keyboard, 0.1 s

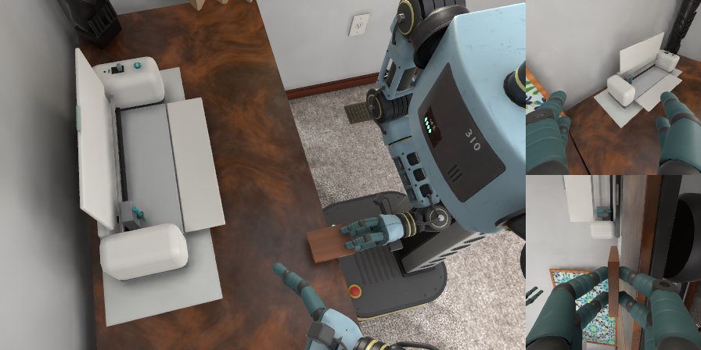R 199 936 258, -97 0 -24, 0 100 0, 6, tips 19 -11 130, 19 12 130, -19 11 131, -19 -11 131. L 2 574 47, -80 46 38, 45 4 89, 112, tips 19 66 131, 19 -66 131, -19 -66 131, -19 66 131. Camera 972, 0 91 42, 100 0 0

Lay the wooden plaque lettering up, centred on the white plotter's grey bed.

R> a1 r4 w1 x6
